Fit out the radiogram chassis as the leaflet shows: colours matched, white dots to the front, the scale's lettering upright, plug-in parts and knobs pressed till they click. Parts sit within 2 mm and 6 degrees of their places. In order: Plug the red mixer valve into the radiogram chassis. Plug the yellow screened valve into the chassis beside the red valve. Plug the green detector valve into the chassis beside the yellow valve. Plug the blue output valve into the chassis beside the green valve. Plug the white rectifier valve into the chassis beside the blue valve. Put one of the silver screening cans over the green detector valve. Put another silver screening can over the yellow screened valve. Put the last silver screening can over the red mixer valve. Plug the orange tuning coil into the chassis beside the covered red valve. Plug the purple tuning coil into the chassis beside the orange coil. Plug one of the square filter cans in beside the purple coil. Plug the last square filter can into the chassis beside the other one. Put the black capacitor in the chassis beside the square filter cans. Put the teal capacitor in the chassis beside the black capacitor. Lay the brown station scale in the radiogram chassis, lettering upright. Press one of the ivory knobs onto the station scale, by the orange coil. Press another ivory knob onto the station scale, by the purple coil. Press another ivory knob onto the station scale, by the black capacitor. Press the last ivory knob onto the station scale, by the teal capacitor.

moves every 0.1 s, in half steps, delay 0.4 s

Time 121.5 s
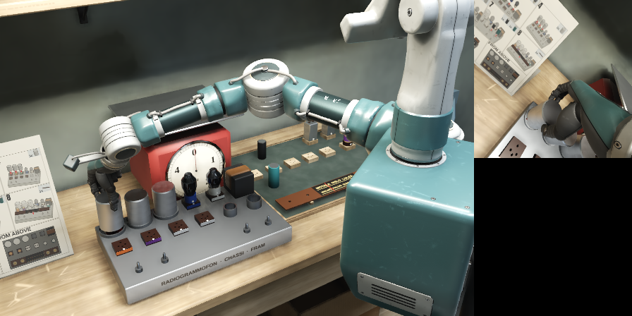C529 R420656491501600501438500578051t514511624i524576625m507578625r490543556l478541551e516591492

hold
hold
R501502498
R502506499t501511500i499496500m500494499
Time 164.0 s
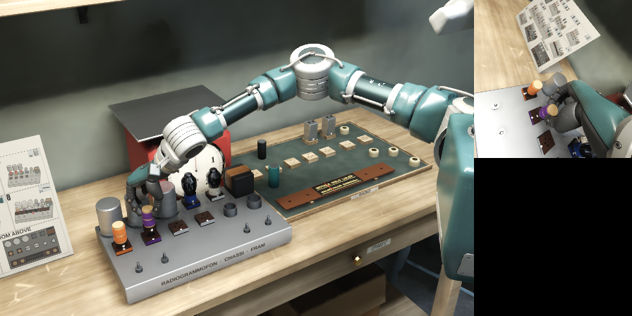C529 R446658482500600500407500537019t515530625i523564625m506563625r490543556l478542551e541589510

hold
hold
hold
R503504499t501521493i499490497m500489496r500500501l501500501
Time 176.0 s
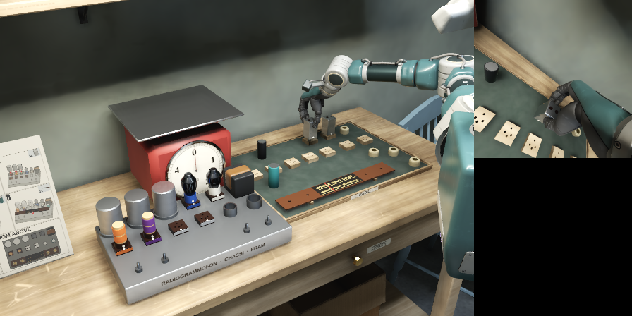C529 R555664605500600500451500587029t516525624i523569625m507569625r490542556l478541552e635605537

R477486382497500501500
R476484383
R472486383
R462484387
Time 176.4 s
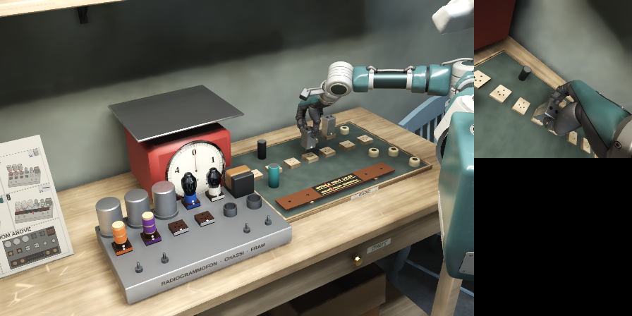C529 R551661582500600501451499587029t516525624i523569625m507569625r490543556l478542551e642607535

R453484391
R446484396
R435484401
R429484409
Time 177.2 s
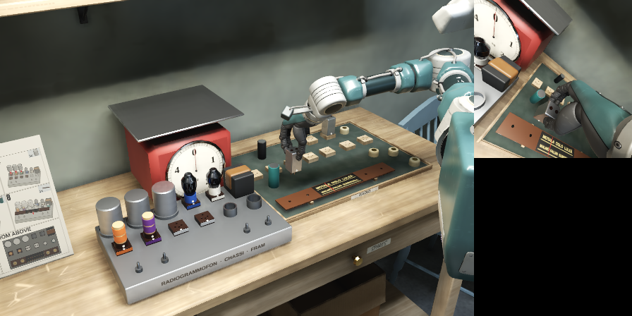C529 R533655539500600500452500587029t516525624i523569625m507569625r490543556l478542551e628601540

R405484437499502502500
R405484437
R405484437
R405484437e392478455
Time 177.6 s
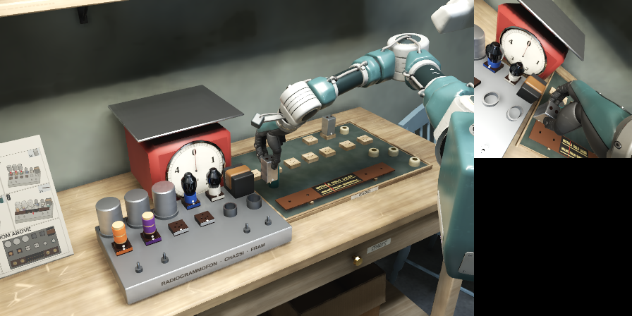C529 R515652524501600500451500587029t516525624i523569625m507569625r490543556l478542551e603593542

R403484436e396480448
R403484436e402484442
R405486437
R404484438502500501500
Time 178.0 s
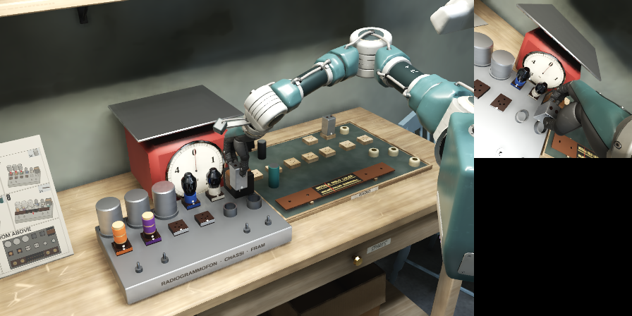C529 R495649511500600500452500588029t516525624i523569625m507569625r490543556l478542551e578587536

R411500442
R422528447
R447552464
R476556481e471526474
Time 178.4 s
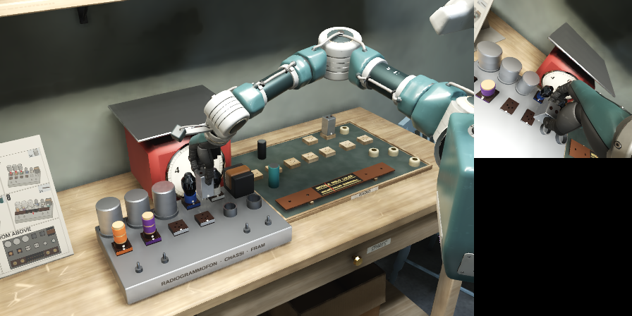C529 R475646498501600499452501588029t516525624i523569625m507569625r490543556l478542551e558584524

R496544495e491518492
hold
R504504498
hold
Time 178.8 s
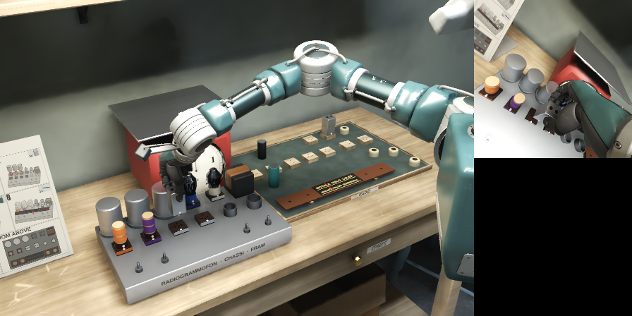C529 R461652489501600500452501588029t516525624i523569625m507569625r490543556l478542551e543588512

hold
hold
R503500499
R502500501
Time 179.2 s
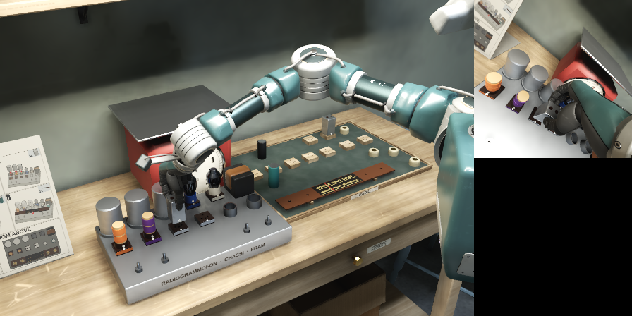C529 R461656489500600500452500588029t516525624i523569625m507569625r490543556l478542551e542590511

hold
hold
hold
hold
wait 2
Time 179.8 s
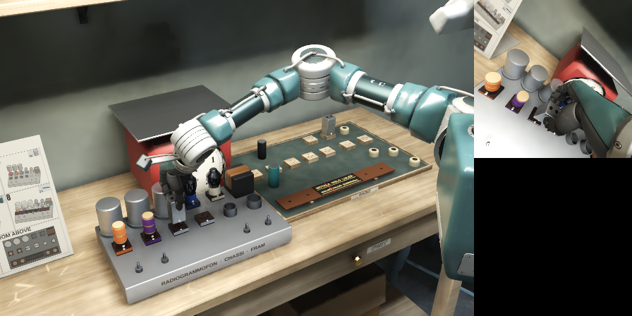C529 R461657490500600500452500588029t516525624i523569625m507569625r490543556l478542551e542590511

hold
hold
R503508499500498500500
R503516499500496500500
R504520498
R502514497
R502508497
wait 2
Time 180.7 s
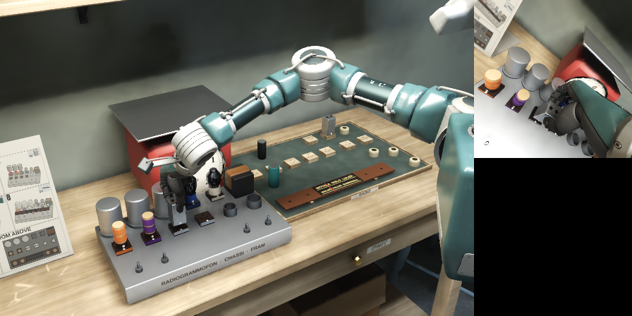C529 R461659490500600500451500587029t516525624i523569625m507569625r490543556l478542551e542591511

hold
R501506498t502523493i500489497m499488495r500499501l501499501
R501512498t503535486i499483495m499482492
R502516497t504536485m499481492
R502520497t504537485i498482495r500501499
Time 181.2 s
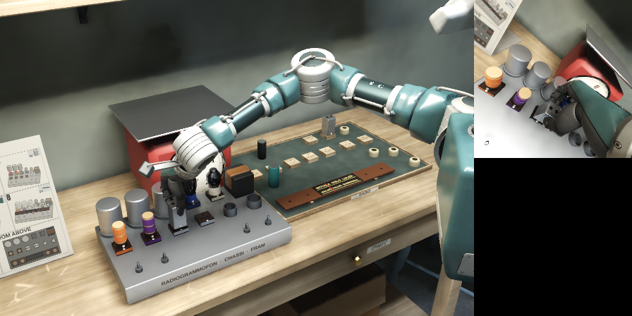C529 R461661490500600500451500587029t516525624i523569625m507569625r490543556l478542551e542592511

R502524497i497482494l500501499
R501530498
R501528498
R501526498
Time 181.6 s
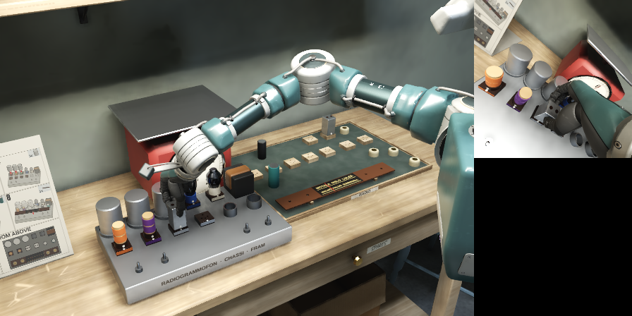C529 R461662490500600500451500587028t516526624i524569625m507569625r490542557l479541552e542593511

R501518498
R503508499
R503506499
hold
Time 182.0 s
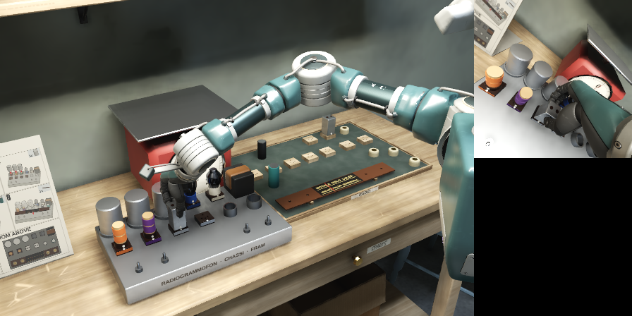C529 R461662490499600500451500587028t515526624i523568625m507568624r490543556l478542551e542594511

hold
R502500497
R502494497
hold
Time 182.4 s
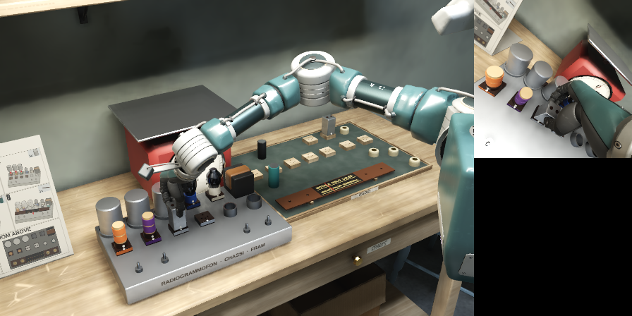C529 R461662490500600500451500587028t515526624i523568625m506568624r490543556l478542551e542594511

hold
hold
R501494498
R502492497
hold
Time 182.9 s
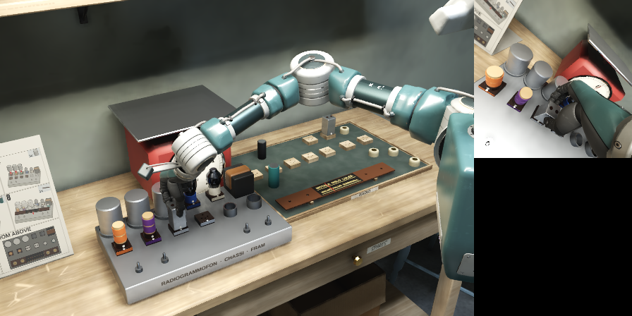C529 R461662490500600500451501587028t515526624i523569625m507568625r490543556l478542551e542593511

R502492497
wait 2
R502496497
R502502497t502529490i499486496m499486495
Rt501510498i500495499m500495499
Rt500499500i500501500m500501500
Rt500499500m500501500
Rt500498500i499502500m500502500
Rt500498500i500502500m500502500
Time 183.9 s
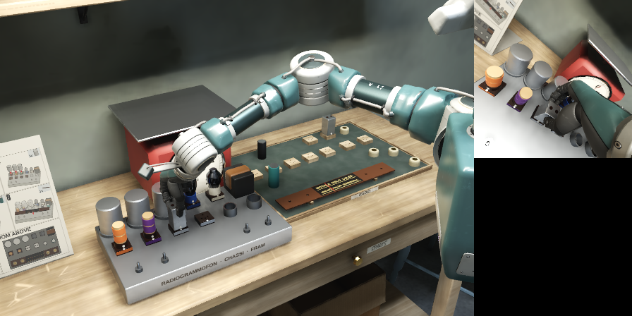C529 R461662490500600500451500587028t515526624i523569625m506568625r490543556l478542551e542593511

Rt500493500i500506500m500505500r500499501l500499501
Rt500493500i500507500m500507500r500499502
Rt500495500i500505500m500504500r500498506l501498505
Rt500499500i500501500m500501500r500499504l500499503
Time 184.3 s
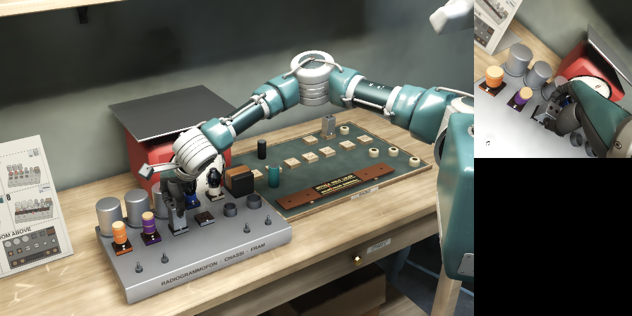C529 R461662490500600500451500587033t515523624i523571625m506571625r490543556l478542551e542593511

R503494499i500498500r500497504l501499506
R504468500r500499505e503482502
R510440506t500499500i500501500m500501500l501499504e514466511
R539440525r500501503e536462533
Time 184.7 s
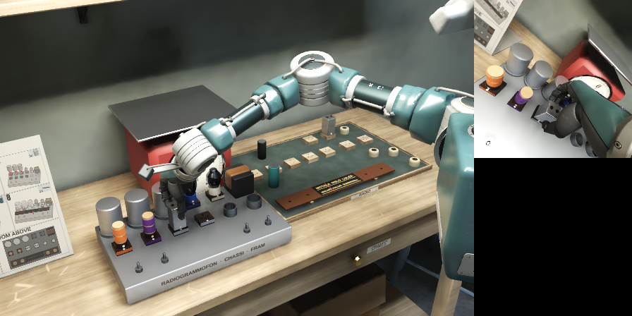C529 R461662489500600500451500587046t515517625i523578625m507577625r490542558l478541552e542593511

R570462546
R592484564
R596496569
R597504567
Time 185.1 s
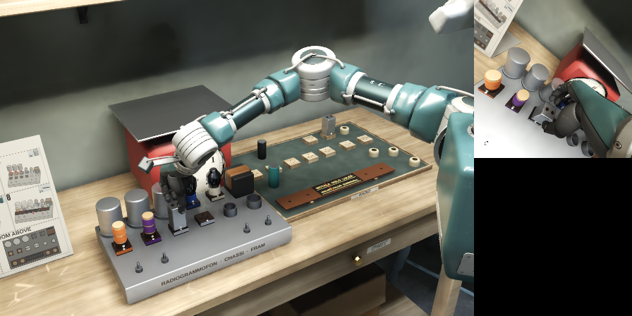C529 R461656490500600500451500587045t515517625i523576625m507577625r490540565l479539558e543590512

R597504564e596502557
R596502566
R596502566
R597504567
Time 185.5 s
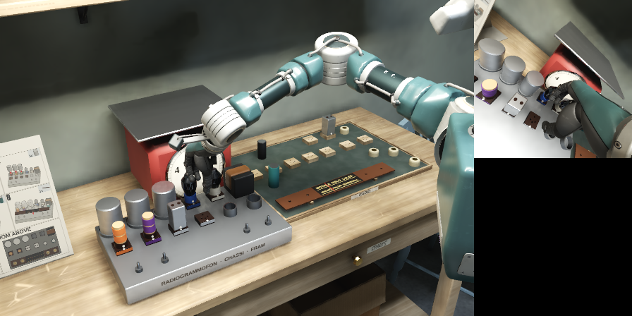C529 R478651502500600500451500587047t515516624i523578625m507578625r490540566l479539559e559587525

R597504567
R595504568
R595502568
R596502566
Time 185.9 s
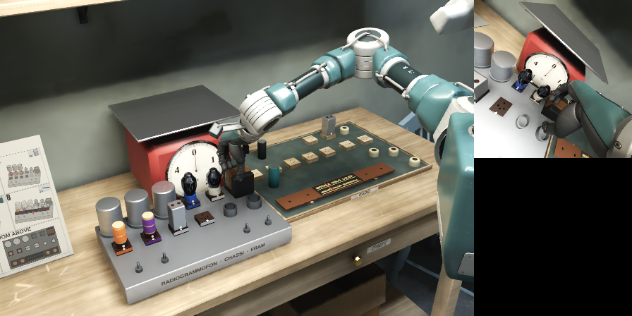C529 R497652516499600500451500587047t515516624i523578625m507578625r490540566l479539559e580588537

R596502566
R594504570
R589504574
R586504579e604542466
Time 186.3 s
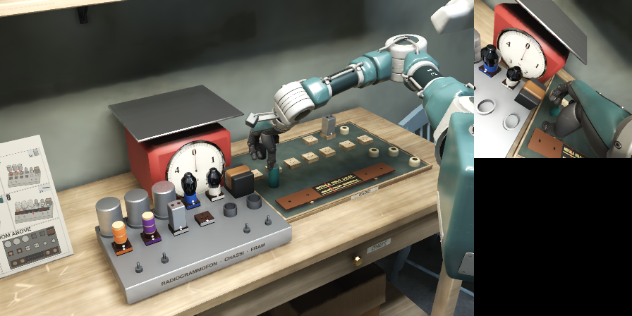C529 R516653531500600500451500587047t515516624i523578625m507578625r490540566l479539559e605594542

R581502583501502498500e593544465
R575502589e579534465
R569504595e561526469
R562504600e546522474
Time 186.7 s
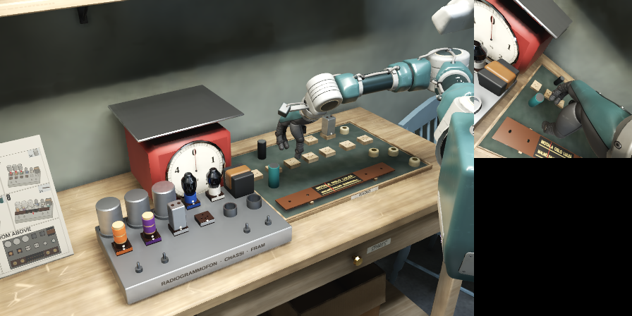C529 R535654546500600500451500587047t515516624i523578625m507578625r490540566l479539559e630602539

R554502602
R548504607
R541504611
R537504610e489496507
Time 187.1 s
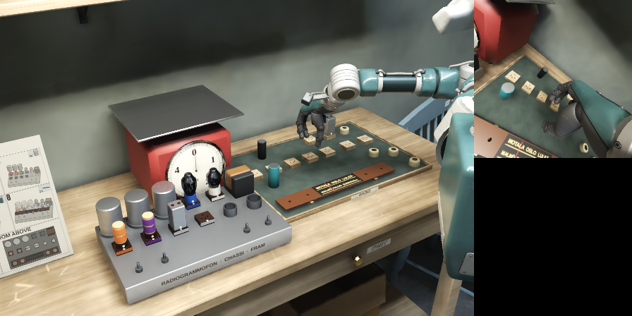C529 R551655564501600500451501587047t515516624i523578625m507578625r490540566l479539559e646609532

R534502611503502499500e478494513
R534502611e469494517
R534502611
R534502611
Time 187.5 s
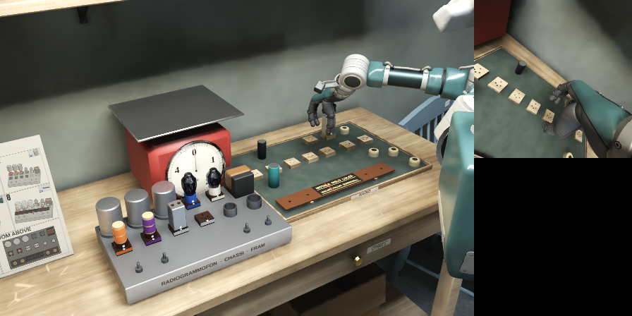C529 R561657586500600499451501587047t515516624i523578625m507578625r490540566l479539559e650610530

R533504606
R525512580
R517516550503500499500
R508512521
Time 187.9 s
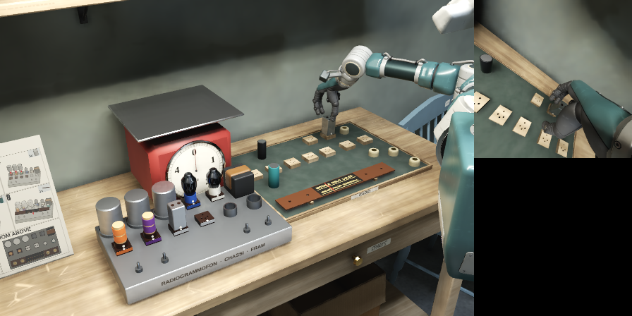C529 R568658609500600499451501587047t515516624i523578625m507578625r490540566l479539559e644609534

hold
hold
hold
hold
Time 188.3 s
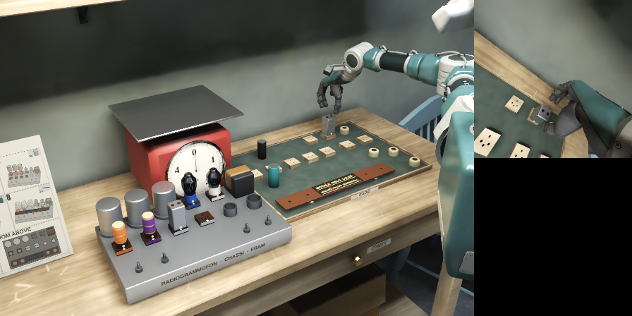C529 R573660627500600499451501587047t515516624i523578625m507578625r490540566l479539559e634604538

hold
R501500494
R501500491
hold
hold
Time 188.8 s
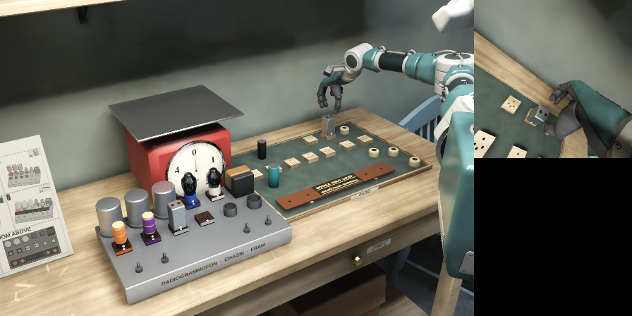C529 R574661628500600500451500587047t515516624i523578625m507578625r490540566l479539559e633604538

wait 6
R500516496
R500532496
R500540496
R501534494t500503500i500497500m500497500
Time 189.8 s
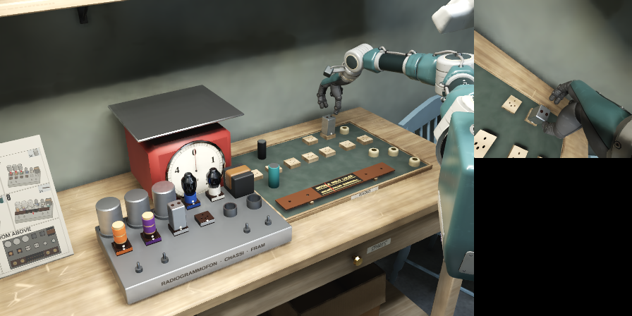C529 R574661627500600500451500587047t515516624i523578625m507578625r490540566l479539559e633604538

R501526494t500505500i500495500m500495500
R501518494t500505500m500495500
R501510494500500500500t500505500i500495500m500495500
Rt500504500i500496500m500495500
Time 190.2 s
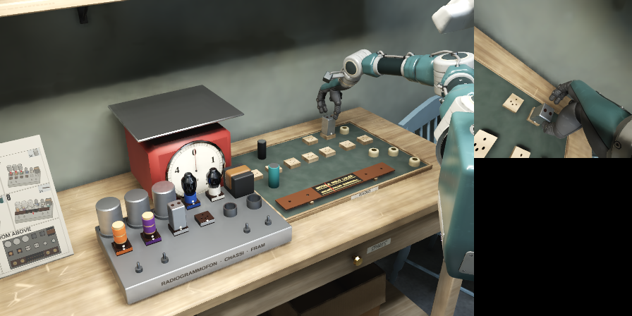C529 R573666627500600500451500587047t515516624i523578625m507578625r490540566l479539559e632603539

Rt500504500i500496500m500495500
Rt500505500i500496500m500495500
Rt499500500i500495500m500500499
Rt500504499i500499500m500498499
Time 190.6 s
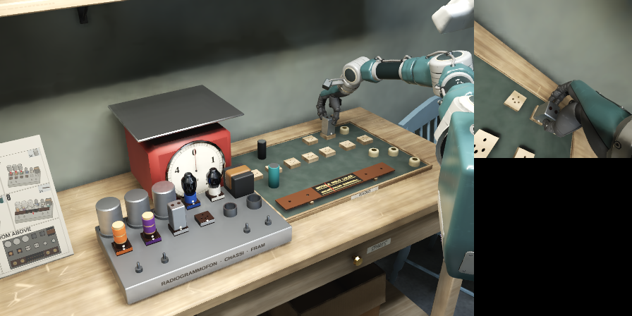C529 R573671627500600500452500587036t515521625i523573625m506572625r490540566l479539559e631603539

Rt500510498i500498499m500495498r500500499l500500499
Rt501516496i499496498m499493498r500500497l500500497
R501494494t501516496i499494498m499492498l501500497
R501478494i499493499r500500497
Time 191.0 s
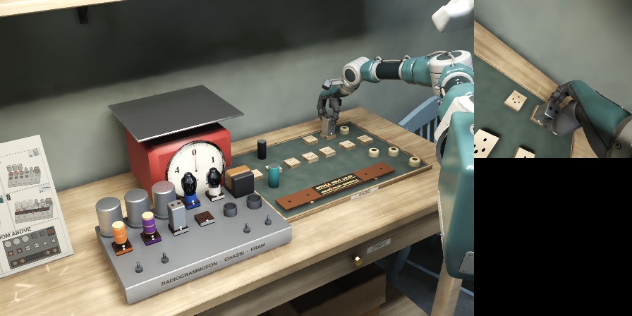C529 R573671627500600500452500587031t515523625i524569626m507569626r490540566l479539559e631603539

R501460491r500500497l501501498
R493446473l500500498
R483444450r500500497l500500498
R473456421r500500497l500500498
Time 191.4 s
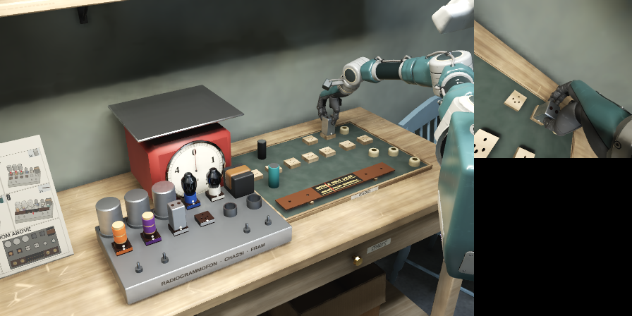C529 R573671627500600500452500587029t515525624i523569625m506569625r490540563l479539557e631603539

R467476399
R462488387r500501498l500501498
R461492386499500502500
R460492388
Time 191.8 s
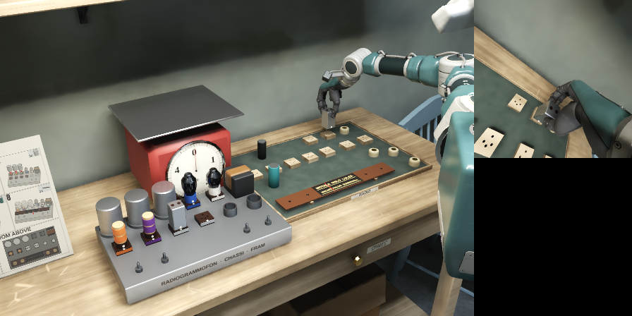C529 R572662623500600500452500587029t515525624i523569626m506569626r490540560l479539555e636604537

R461492389r499501499l500501499
R461492389e510504494
R461492389e504506498
R461492389r500501499l500501499
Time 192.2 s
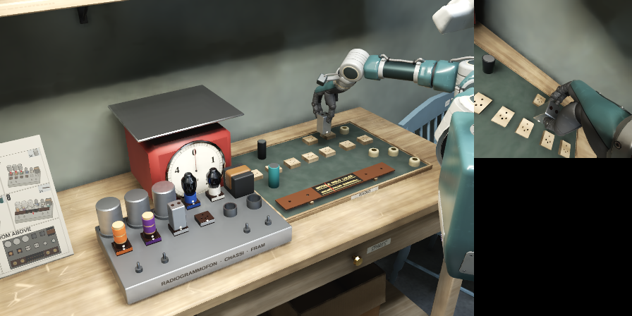C529 R565659602500600501452499588029t515525624i523569626m506569626r491541558l479540552e645607533

R461492389497500501500
R459492389
R455490392
R447490397
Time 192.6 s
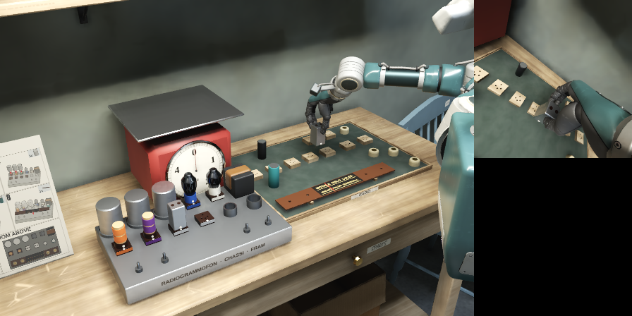C529 R557657580500600501452499588029t515525624i523569626m506569626r490542557l478541551e648607531

R441492400
R433492405
R429492409
R424492413
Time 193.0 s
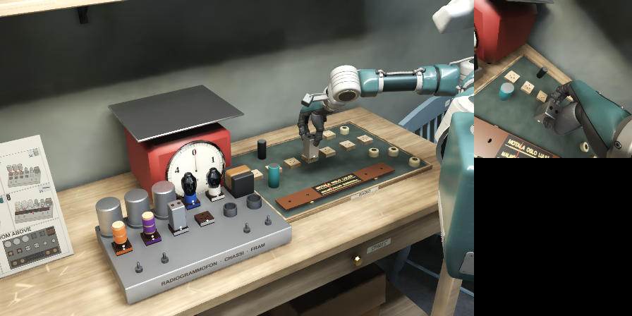C529 R548655559500600501452499588029t515525624i523569626m506569626r490542556l478542551e644605534

R420490420e384470515
R414490426e377466508
R411490431e375468498
R408492431e381472490
